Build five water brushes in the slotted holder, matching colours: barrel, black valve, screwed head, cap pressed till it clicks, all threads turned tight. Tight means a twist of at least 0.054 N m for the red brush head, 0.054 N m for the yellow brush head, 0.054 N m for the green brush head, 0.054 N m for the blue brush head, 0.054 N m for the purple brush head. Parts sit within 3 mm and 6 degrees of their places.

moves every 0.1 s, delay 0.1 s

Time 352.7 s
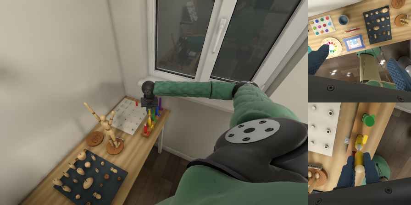C544 R491673400500600500600500508017e613603371 L361529281500600500580500560110e330497161 E463543

hold
hold
R500498498
hold
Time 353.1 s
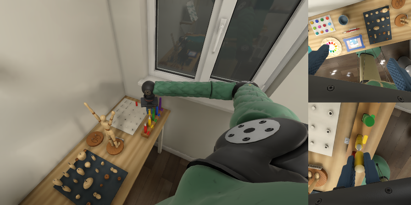C544 R491673400500600500600500508017e614603372 L362529281500600500580500560110e330497160 E463543

hold
R500499499
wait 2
R500503498
R499507498
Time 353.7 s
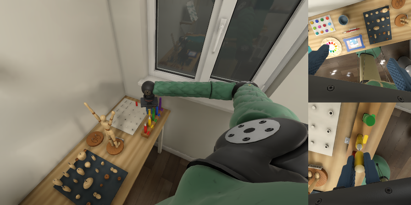C544 R490673399500600500600500508017e613603371 L362529281500600500580500560110e330497160 E463543

R499512498
R500515499
R500518498
R500518499e492508501
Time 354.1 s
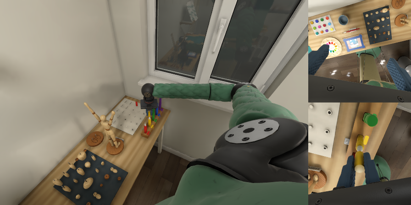C544 R490679399500600500600500508017e612606371 L362529281500600500580500560110e330497160 E463543

R500517499501500500500
R501514499
R501512498
R501511499
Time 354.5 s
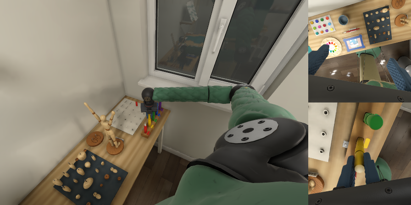C544 R490685399500600501600500508017e612607371 L362529281500600500580500560110e330497160 E463543

R501514499
R501512499
R501501499
R501489499
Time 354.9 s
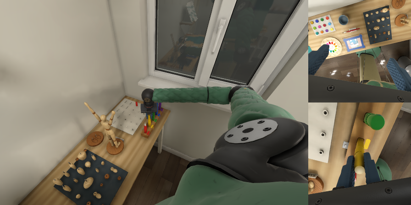C544 R490686400500600501600500508017e611608372 L361529282500600500580500560110e330497162 E463543

R501487499
R501489499
R501495498500500500500
hold
